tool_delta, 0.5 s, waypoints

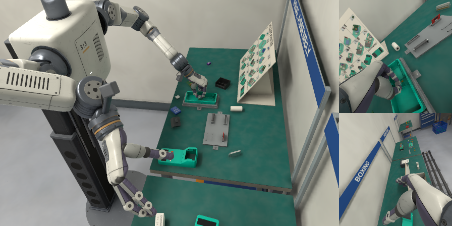R -62 459 299, 81 56 -15, -33 23 -92, 96, tips 15 -12 123, 21 106 124, 4 106 125, -13 107 122, -28 104 102. L 79 921 1123, -1 100 1, -98 -1 21, 4, tips 16 -32 124, 17 -58 126, 6 -45 63, -10 -42 56, -22 -42 51. Camera 961, -6 68 73, 100 9 0

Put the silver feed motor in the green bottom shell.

R500500500 L500501502502500497496t501492498i500507497m500501500r500500500l501500500
